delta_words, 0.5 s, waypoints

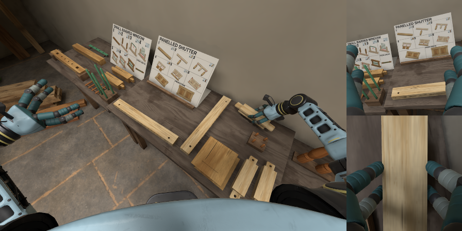R 460 619 418, -30 89 34, 75 0 66, 48, tips 19 -31 130, 19 33 131, -19 33 131, -19 -32 131. L -353 315 279, 52 7 85, 82 25 -52, 112, tips 19 66 131, 19 -66 131, -19 -66 131, -19 66 131. Base. Camera 677, 0 83 56, 100 0 0

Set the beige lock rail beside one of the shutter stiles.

R left 2 up 71 near 34 tipaway 3 cw 9 tipleft 3 close 15t500525492i500460484m500462486r500536487 L near 1 tipaway 0 B500500500
